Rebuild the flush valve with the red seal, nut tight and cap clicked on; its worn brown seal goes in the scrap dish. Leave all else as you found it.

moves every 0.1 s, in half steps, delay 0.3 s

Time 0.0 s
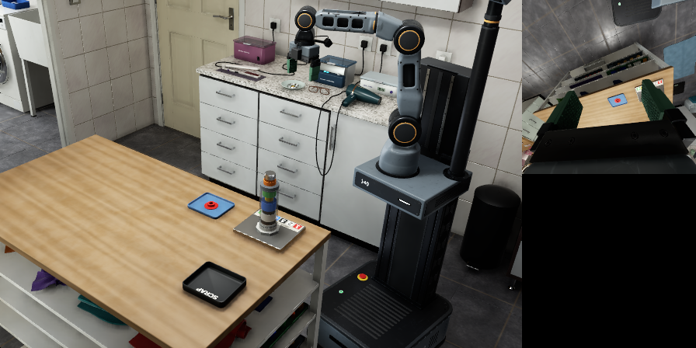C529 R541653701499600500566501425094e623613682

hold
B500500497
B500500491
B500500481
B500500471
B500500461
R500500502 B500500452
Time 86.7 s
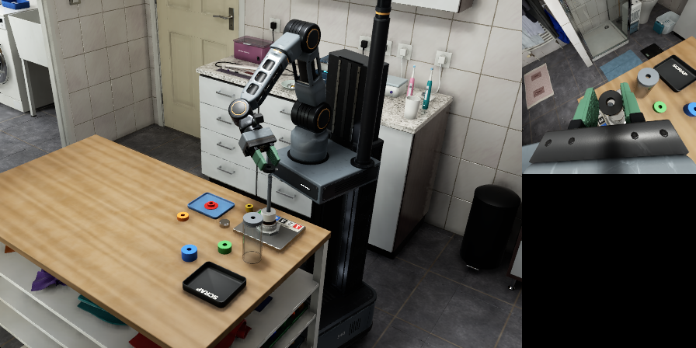C529 R512686596545550426415500448036e537615686

R411562486500512500500
R407566485500512500500
R407566485500514500500
R407564485500514502500
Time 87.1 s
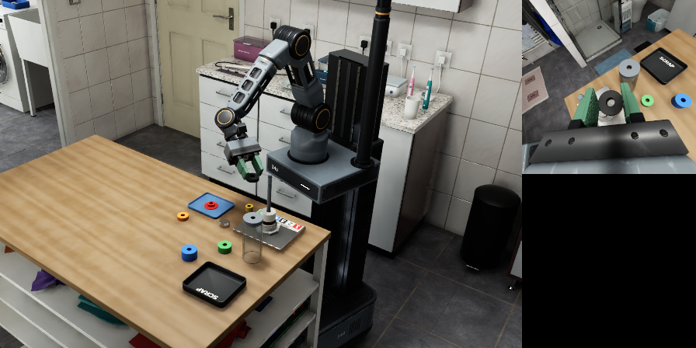C529 R500693594541550424412500453036e529619680

R407564485500514502500
R407564485500512500500
R407566485500514500500
R407566485500514500500
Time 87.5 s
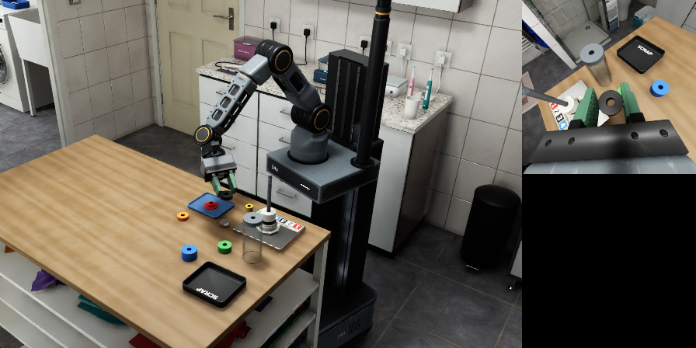C529 R478708590533550420408500462036e514629672

R407564485500514502500
R407564485500512502500
R409562485500512500500
R417558486500512500500
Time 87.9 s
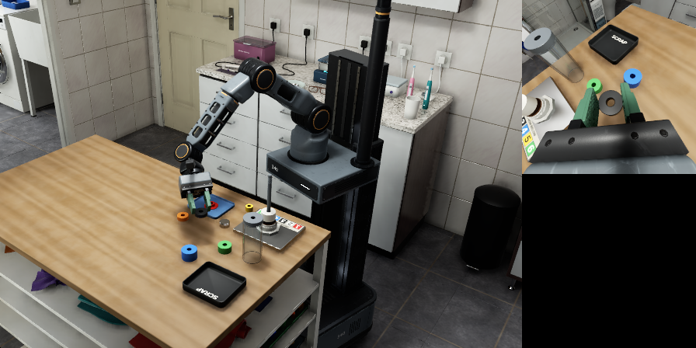C529 R459722587526550417405501470036e501642666

R439550490500510500500
R462544494
R483538495500504502500
R494532497
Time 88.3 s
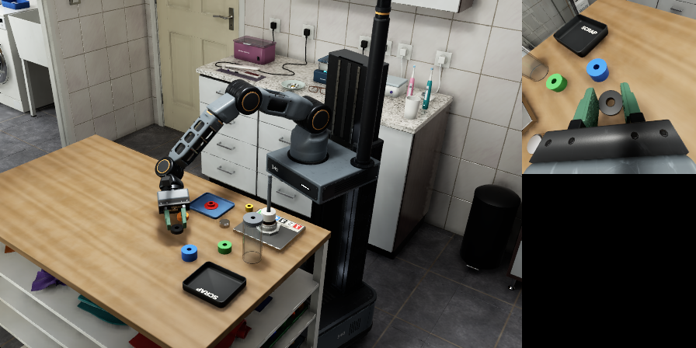C529 R441735584520550416403501478036e490660663

R500522500
R502514500500500500523
R500508500
hold
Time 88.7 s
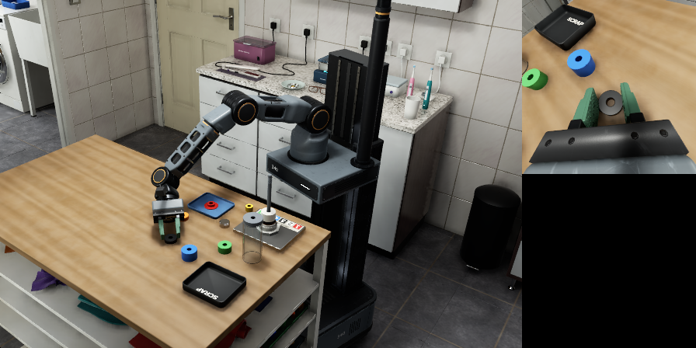C529 R437743583517550415402500480036e487669662

hold
hold
hold
hold
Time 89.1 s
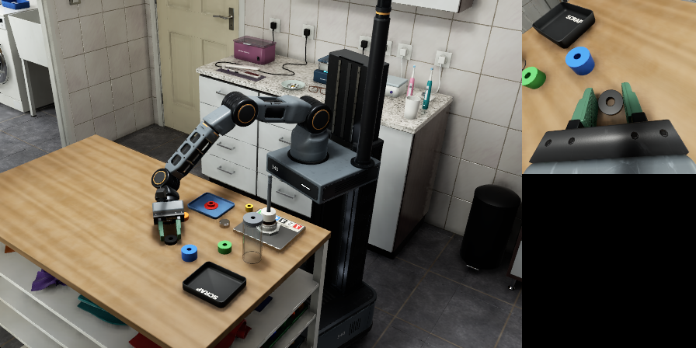C529 R438744583517550415402500480044e487670662

hold
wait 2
R500488514500498500500
R501476531500494500500
R509464546500492500500
